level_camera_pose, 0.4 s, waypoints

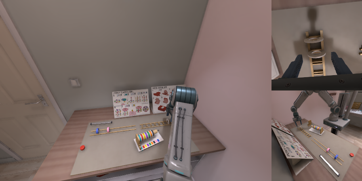R 320 652 615, 0 100 -1, 15 -1 -99, 66. Base. Camera 739, 0 50 87, 100 0 0
R580663404500600499515499401066 B500500500

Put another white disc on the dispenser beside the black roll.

R578675403500600500516500401066
